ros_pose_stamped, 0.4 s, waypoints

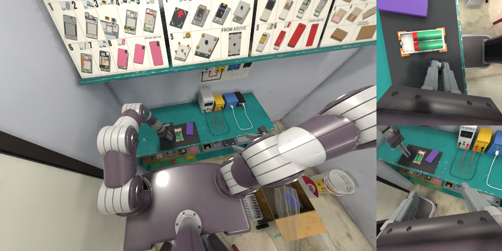R 238 -321 326, 58 36 -73, 55 -83 3, 94. L 451 73 64, -9 -39 -92, -98 21 0, 13. Base. Camera 10 -10 931, 51 -7 -85, -13 -99 0
right_pose: {position: {x: 0.2383, y: -0.3210, z: 0.3263}, orientation: {x: -0.890, y: -0.272, z: -0.355, w: 0.092}}
right_gripper: {position: 0.0940}
left_pose: {position: {x: 0.4508, y: 0.0727, z: 0.0641}, orientation: {x: 0.616, y: -0.761, z: 0.126, w: 0.160}}
left_gripper: {position: 0.0128}
base: {forward: 0.0000, left: 0.0000, turn_left: 0.000}

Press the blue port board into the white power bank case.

right_pose: {position: {x: 0.2386, y: -0.3209, z: 0.3263}, orientation: {x: -0.890, y: -0.272, z: -0.355, w: 0.091}}
left_pose: {position: {x: 0.4836, y: 0.0451, z: 0.0629}, orientation: {x: 0.884, y: -0.423, z: 0.181, w: 0.086}}
left_gripper: {position: 0.0005}
base: {forward: -0.0007, left: 0.0006, turn_left: 0.001}
